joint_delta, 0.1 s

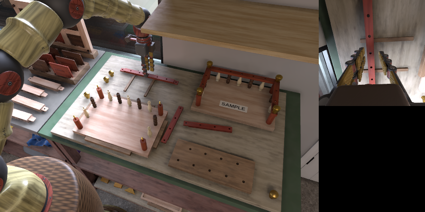R joints 20 46 23 58 -1 53 86, 732 -253 879, -1 -1 -100, -97 26 0, 38. Torso joints 252. Camera -93 -439 1623, 62 11 -77, 11 -99 -5

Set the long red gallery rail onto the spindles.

R501504498495508497493500
